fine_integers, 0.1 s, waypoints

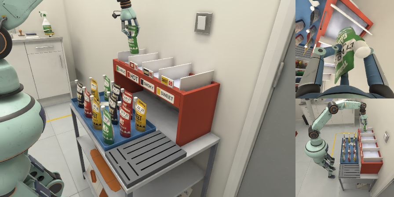R 642 210 424, 23 0 -97, 97 1 23, 17, tips 0 -17 146, 13 8 146, -16 8 146. Base. Camera 57 -773 571, 52 73 -44, 82 -58 2
64212,21048,42369,20880,21107,2369,1741,0,-1668,14632,1335,843,14631,-1568,808,14591,0,0,0

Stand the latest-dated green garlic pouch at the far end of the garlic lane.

70640,21022,39098,20725,20665,2969,352,0,-818,14275,290,202,14063,-519,267,14078,-47,-5,-1
